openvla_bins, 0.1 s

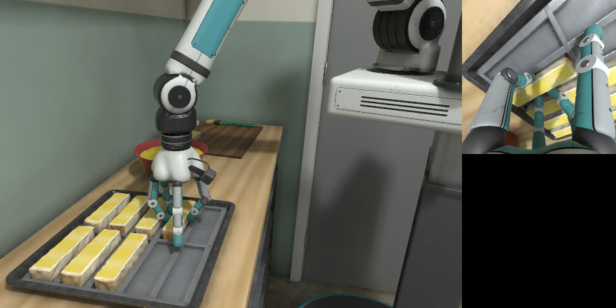R -108 125 700, -2 94 34, -98 -8 17, 32, tips 0 -24 146, 100 -32 140, 14 19 146, -14 19 146, -95 -31 142. Base. Camera 1205, 2 -94 -34

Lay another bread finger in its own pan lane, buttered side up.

128 128 128 128 128 128 54 128 127 128 128 128 128 128 129 128 128 129 128 128 128 128 128 128 128
